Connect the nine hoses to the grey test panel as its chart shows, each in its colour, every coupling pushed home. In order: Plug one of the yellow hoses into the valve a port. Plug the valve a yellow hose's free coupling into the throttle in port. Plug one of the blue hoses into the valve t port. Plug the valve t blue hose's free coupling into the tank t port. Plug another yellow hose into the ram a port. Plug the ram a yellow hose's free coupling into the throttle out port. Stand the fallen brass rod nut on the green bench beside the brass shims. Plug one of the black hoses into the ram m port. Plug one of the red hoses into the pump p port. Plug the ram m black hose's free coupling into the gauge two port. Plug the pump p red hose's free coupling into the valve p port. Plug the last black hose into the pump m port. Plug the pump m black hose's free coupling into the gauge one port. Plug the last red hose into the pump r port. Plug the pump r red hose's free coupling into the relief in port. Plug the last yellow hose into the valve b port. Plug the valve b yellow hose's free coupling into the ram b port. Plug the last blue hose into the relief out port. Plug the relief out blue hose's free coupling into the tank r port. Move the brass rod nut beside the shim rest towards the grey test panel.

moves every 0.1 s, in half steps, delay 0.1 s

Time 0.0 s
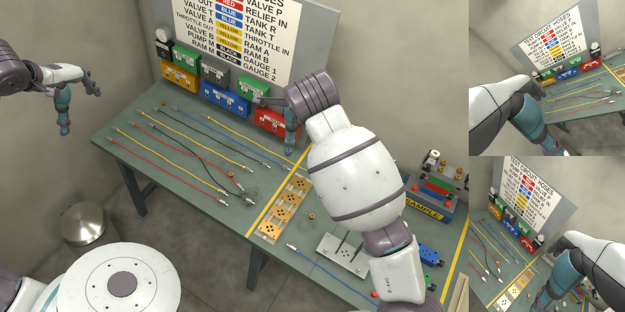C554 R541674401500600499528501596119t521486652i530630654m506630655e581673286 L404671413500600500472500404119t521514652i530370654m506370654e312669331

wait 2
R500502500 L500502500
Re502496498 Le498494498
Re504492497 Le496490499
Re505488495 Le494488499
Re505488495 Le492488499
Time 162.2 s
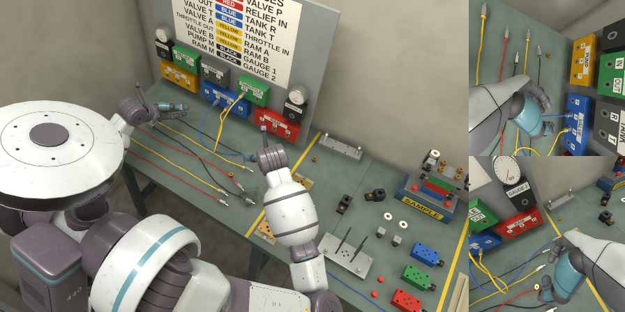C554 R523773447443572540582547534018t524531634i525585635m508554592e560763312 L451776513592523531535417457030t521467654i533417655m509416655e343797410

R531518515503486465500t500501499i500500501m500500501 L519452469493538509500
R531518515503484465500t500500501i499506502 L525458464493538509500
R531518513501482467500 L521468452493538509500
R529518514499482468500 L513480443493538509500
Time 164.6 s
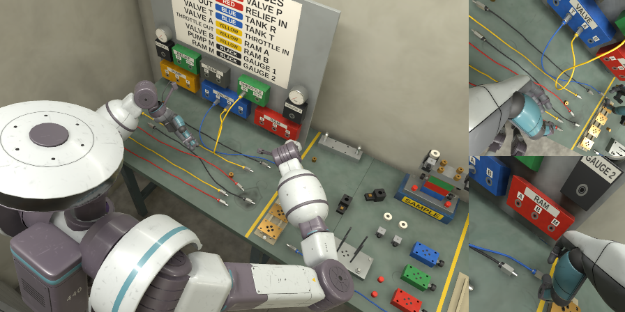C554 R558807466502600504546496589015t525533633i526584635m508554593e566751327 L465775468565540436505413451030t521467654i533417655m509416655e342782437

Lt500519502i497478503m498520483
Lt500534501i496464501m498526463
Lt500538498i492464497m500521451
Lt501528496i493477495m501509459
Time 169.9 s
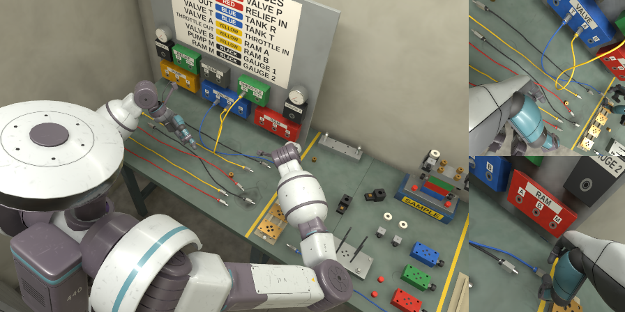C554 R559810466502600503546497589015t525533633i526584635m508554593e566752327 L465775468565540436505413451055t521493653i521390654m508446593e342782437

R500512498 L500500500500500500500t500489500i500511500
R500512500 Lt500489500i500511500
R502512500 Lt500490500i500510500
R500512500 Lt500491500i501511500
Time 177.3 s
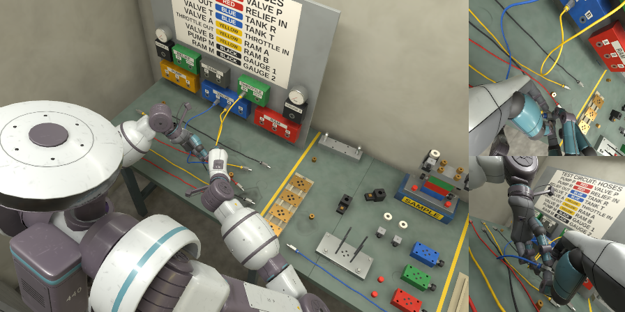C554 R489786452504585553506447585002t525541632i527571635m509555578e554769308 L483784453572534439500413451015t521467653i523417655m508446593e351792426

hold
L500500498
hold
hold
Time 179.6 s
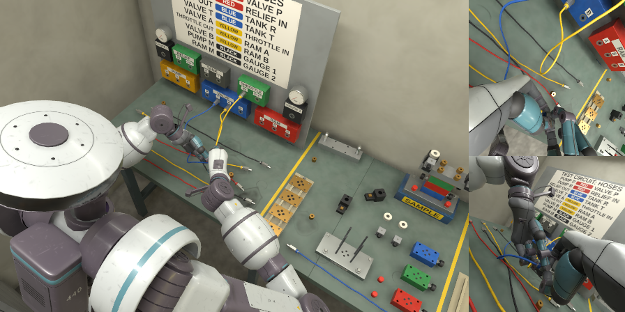C554 R489786452503585553506447585002t525541633i527571635m509555578e554769308 L484784453572534439500413451000t521456653i524427655m509446585e351792426

Rt501500500i500499500 Lm500500496
Rt500499500i500501500
hold
Rt500499500i500502500 Lt503478492m500499498
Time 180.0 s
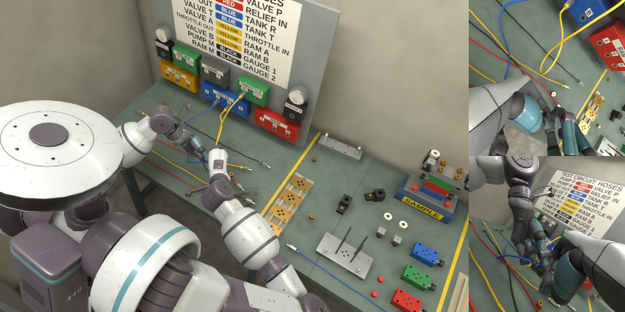C554 R489786452503585553506447585003t525540633i527572635m509555578e554769308 L484784453572534439500413451000t521456653i524426655m509446581e351792426

Rt500498500
Rt500494500i499506500m500500501
Rt499490502i498512500m500499507
R510498496t499491500i498511500
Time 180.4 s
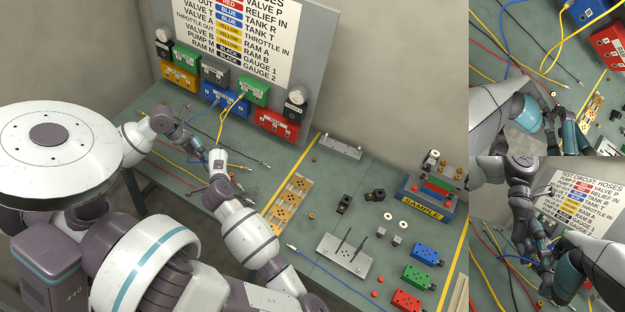C554 R489786452503585553506447585007t525538633i527575635m509555579e554769308 L484784453572534439500413451000t521456653i524427655m509445579e351792426

R531490491t499496500m500500507
R552474484t500500499i500502500m500500507
R565456475t500501500m500500507
R571446464500504500500e549430452
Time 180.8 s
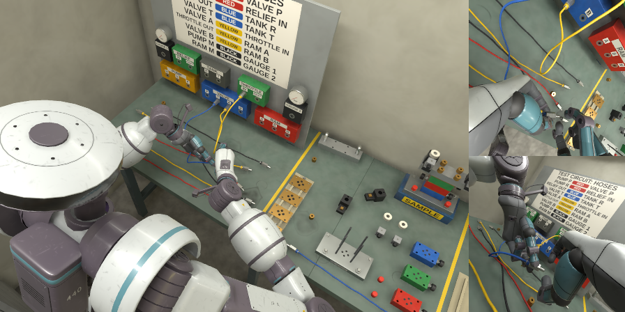C554 R497782450504585553506447585019t524530633i525585635m509554589e558765305 L484784453572534439500413451000t521456653i524427655m509445579e351792426

R576446453498510500500
R574464446496518503500 L494490503500496500500
R569492440492528503500 L485472506502488500500
R565514439490536504500e498486450 L474450514502480502500
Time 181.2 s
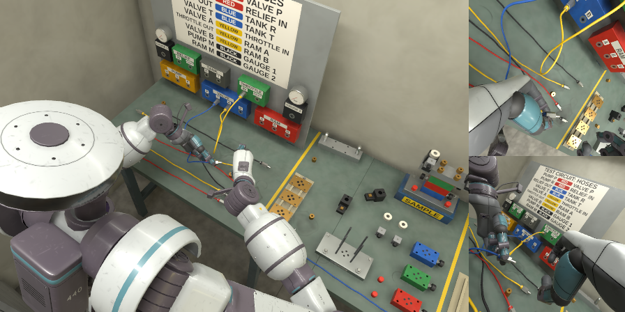C554 R511773441506586551512448585019t524531633i525585635m509554592e566751293 L483783453572534440501413451000t521456653i524427655m509445579e351792426

R561520440492538501500e495490456 L465430524501472504500
R561522440492538501500e494492461 L463428536501466504500
R560524442490538502500e495494466 L467436548501464504500
R551522449492534501500e494498477 L475448557501464504500
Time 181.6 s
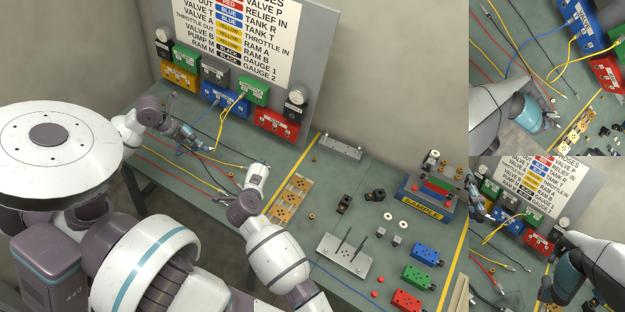C554 R527778426518589542538455581019t524531633i525585635m509554592e566748282 L476769460583537459514414452000t521456653i524427655m509445579e349790427

R539516463494526501500 L483462568503464504500
R525512478496516501500 L490478575503462504500
L495484582501462504500
R502502498498502498500 L496488586501462504500
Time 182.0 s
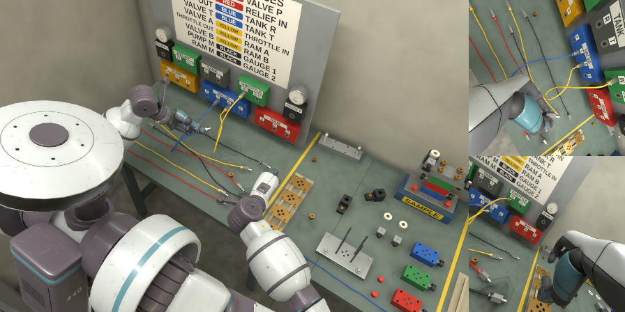C554 R535780419523591536551458575019t524531633i525585635m509554592e565747277 L473762475590539483529415456000t521456653i524427655m509445579e351788432

L496490588503462504500
L498490585503462504500
L498490585503462506500
L500492585503462506500
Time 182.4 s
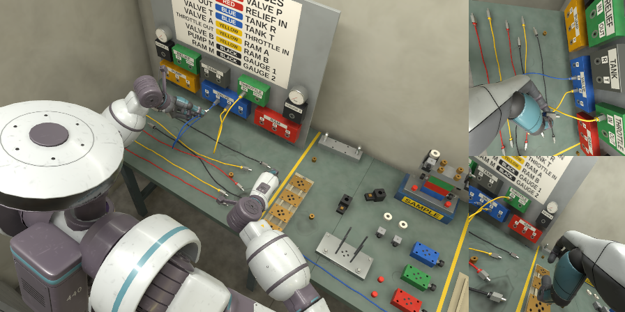C554 R535780419524591535551458575019t524531633i525585635m509554592e565747278 L471759495591542508542416465000t521456653i524427655m509445579e357787436

L504494588503462504500e539484530
L512498587503468504500e542482532
L520502584501474504500e544480531
L527506577500482502500e543482528
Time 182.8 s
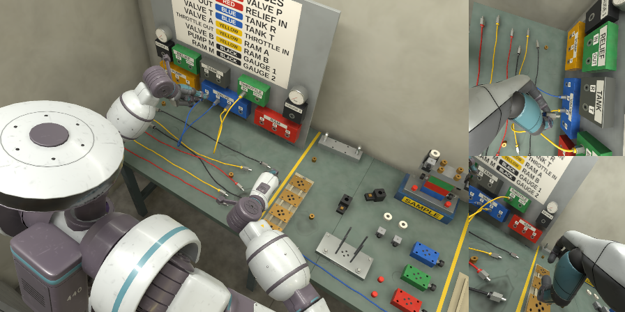C554 R535780419524591535551458575019t524531633i525585635m509554592e565747278 L472758514585544530551418476000t521456653i524427655m509445579e366783443

L533508570502490500500e540484524
L534512557502494500500e535486519
L530510546e529486516
L519506529
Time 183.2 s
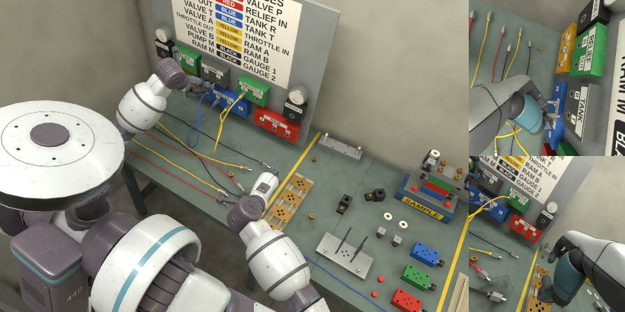C554 R535780419524591535551458575019t524531633i525585635m509554592e565747278 L478760529582544536553418479000t521456653i524427655m509445579e374780448

L510504513
hold
hold
hold
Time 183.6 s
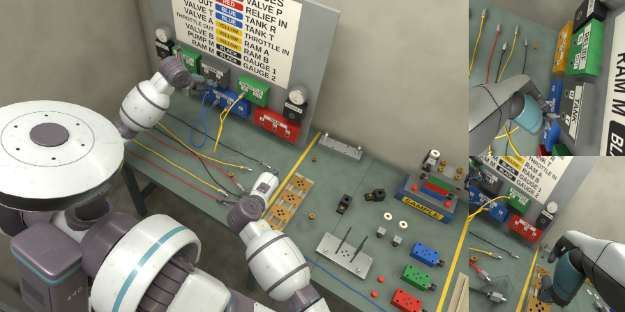C554 R535780419524591535551458575019t524531633i525585635m509554592e565747278 L480761531582544536553418479000t521456653i524427655m509445579e376779449

L500500502498500502500
L503500506496500503500
L506500509496502503500
L506502511496502503500
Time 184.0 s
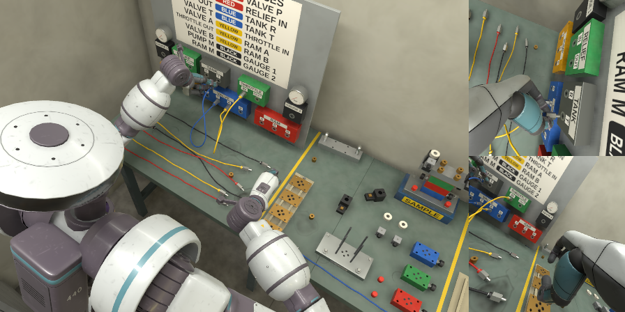C554 R535780419524591535551458575019t524531633i525585635m509554592e565747278 L481761532582546536554418480000t521456653i524427655m509445579e377778450

L506500511496502503500
L506500509
L506500509
L505500507
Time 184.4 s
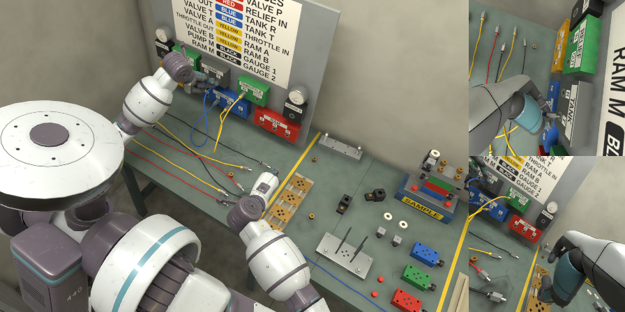C554 R535780419524591535551458575019t524531633i525585635m509554592e565747278 L482761534581547534555419481000t521456653i524427655m509445579e379776452

L505498507
L506500509
L508500511
L508500511
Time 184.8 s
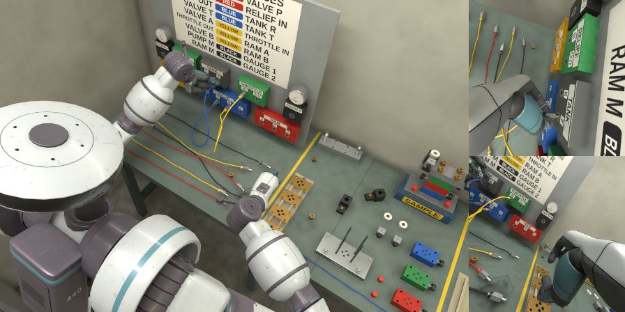C554 R534780418524591535551458575019t524531633i525585635m509554592e565747278 L483761535581548533555419481000t520456653i524426655m509445579e380776452

L500500500
hold
hold
hold
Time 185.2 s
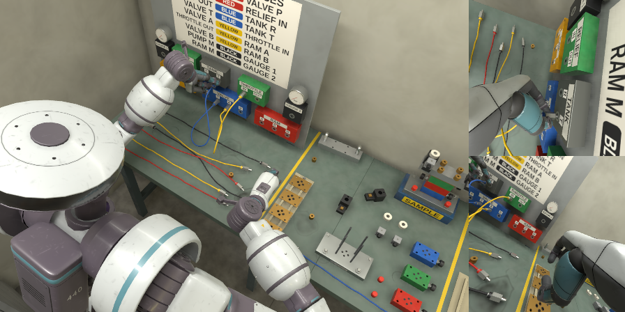C554 R535781419524591535551458575019t524531633i525585635m509554592e565747278 L483762536581547534555419481000t520456653i524426655m509445579e381776452

hold
Lt505478492m500499500
Lt506471488i506530487
Lt508457478i509543476m500500501
L500498500t509454475i510547472
Lt509453475i511548472m500500499
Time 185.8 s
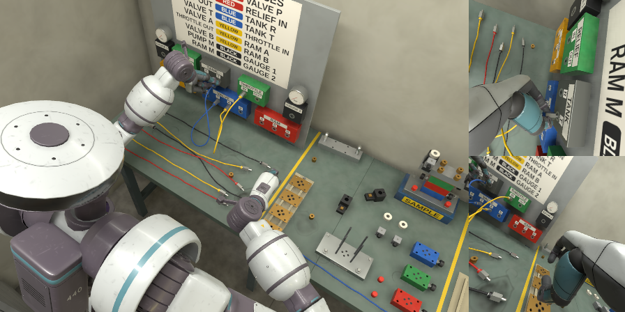C554 R535780419524591535551458575019t524531633i525585635m509554592e565747278 L483762536581547534555419481000t521456653i524427655m509444579e381776452

Lm500500499
L505498503i510549471
L507498507
L510496511
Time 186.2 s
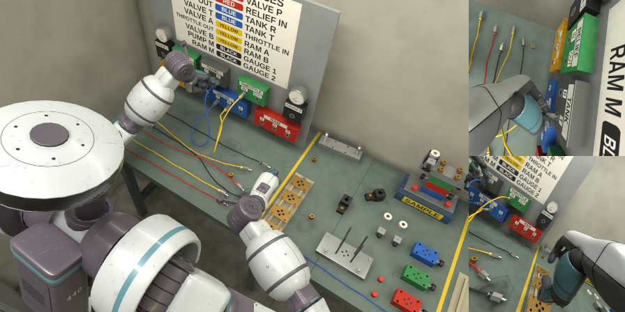C554 R535780419524591535551458575019t524531633i525585635m509554592e565747278 L483761536581548534555419481000t520454652i524426655m509444579e381776453

L514496512
L516496514
L519498517
L519498519t510457476
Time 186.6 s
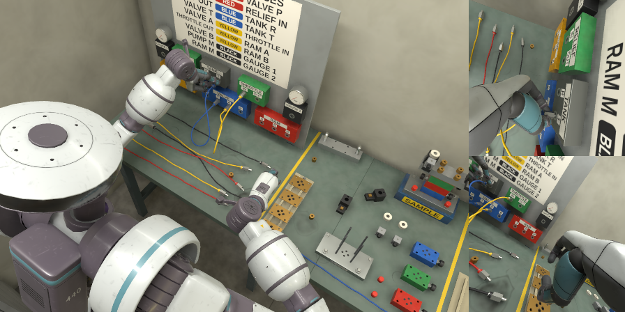C554 R534780418524591535551458575019t524531633i525585635m509554592e565747278 L484761537581548534556419482000t518451651i524423656m509444579e383775453

L519498517
L516498512
hold
hold
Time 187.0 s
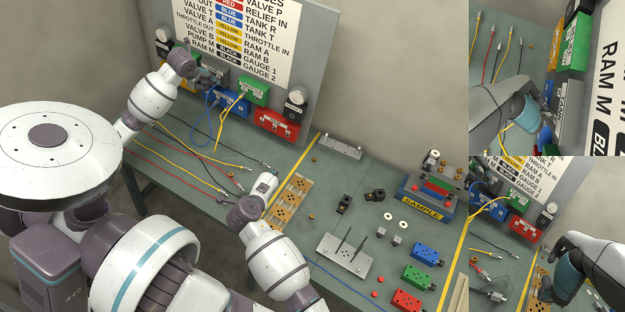C554 R534780418524591535551458575019t524531633i525585635m509554592e565747278 L485760538581548534556419482000t513448650i524422656m509444579e384774454

L502502502500500500500
hold
hold
hold
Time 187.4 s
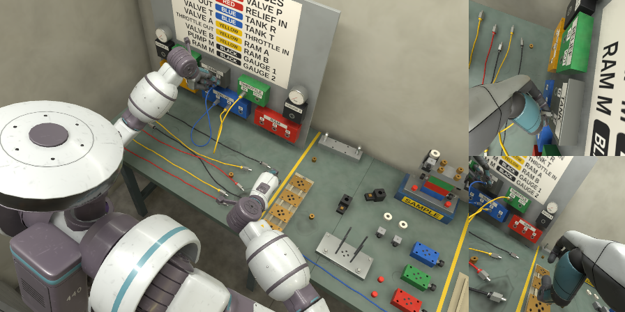C554 R535780419524591535551458575019t524531633i525585635m509554592e565747278 L485760538580549534556419483000t513448649i524421656m509444579e384774454

L507502503
L500500500500500500500
hold
hold
